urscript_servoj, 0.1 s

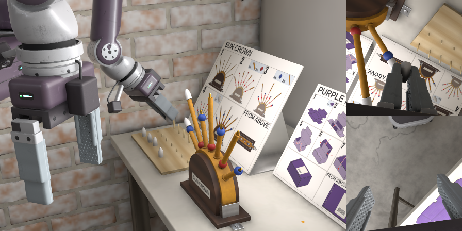R joints -17 20 17 127 0 16 17, 334 -104 1074, 0 0 -100, 0 100 0, 94. L joints 76 27 72 94 -27 -52 8, 212 477 935, 47 44 -77, -82 54 -20, 13. Torso joints 872. Base. Camera 653 -516 1317, -37 86 -34, 92 38 -5
servoj([-0.2969, 0.3552, 0.3032, 2.2114, -0.0017, 0.2736, 0.2984]) # right
rq_move(0) # right
servoj([1.3304, 0.4669, 1.2629, 1.6423, -0.4671, -0.8990, 0.1472]) # left
rq_move(220) # left
set_torso([0.872])
set_base([0.000, 0.000, 0.0000])

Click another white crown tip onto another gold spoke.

servoj([-0.2972, 0.3548, 0.3032, 2.2117, 0.0003, 0.2731, 0.2967]) # right
servoj([1.2785, 0.3529, 1.2399, 1.7785, -0.5772, -0.9126, 0.2055]) # left
rq_move(236) # left
set_base([0.000, 0.000, -0.0002])
